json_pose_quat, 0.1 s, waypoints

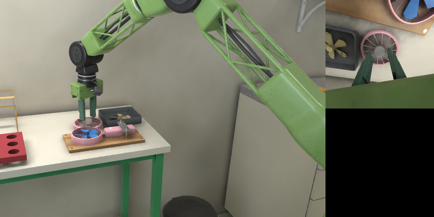R 999 45 854, 0 0 -100, 0 100 0, 38. Camera 47 851 1369, 57 -75 -35, -78 -62 5
{"arm": {"position": [0.999, 0.045, 0.854], "rotation": [0.001, -0.001, 1.000, 0.000], "gripper": 0.038}}

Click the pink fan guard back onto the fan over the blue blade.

{"arm": {"position": [0.998, 0.045, 0.845], "rotation": [0.000, 0.000, 1.000, 0.000]}}
